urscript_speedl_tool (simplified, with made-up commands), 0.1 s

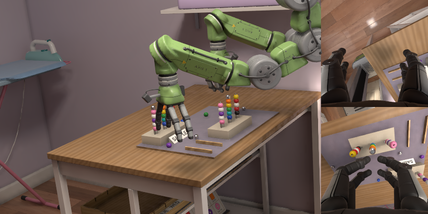R 177 501 1981, -1 100 0, -73 -1 -68, 14, tips 18 -16 145, 18 14 145, -18 14 145, -18 -15 145. L -14 519 1580, 1 100 0, -43 0 90, 126, tips 18 74 147, 18 -74 147, -18 -74 147, -18 74 147. Base. Camera 676, -3 27 96, 99 11 0

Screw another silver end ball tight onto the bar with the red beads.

right: speedl(in_tool([-0.087, -0.213, 0.057, -0.02, 0.08, -0.50]), a=5)
right: rq_move(210)
right: set_thumb([0.000, 0.000, 0.000])
right: set_index([0.000, 0.000, 0.000])
right: set_middle([0.000, 0.000, 0.000])
right: set_ring([0.000, 0.000, 0.000])
left: speedl(in_tool([0.000, 0.000, 0.000, 0.00, 0.00, 0.00]), a=5)
left: rq_move(0)
left: set_thumb([0.000, 0.000, 0.000])
left: set_index([0.000, 0.000, 0.000])
left: set_middle([0.000, 0.000, 0.000])
left: set_ring([0.000, 0.000, 0.000])
set_base([0.000, 0.000, 0.00])
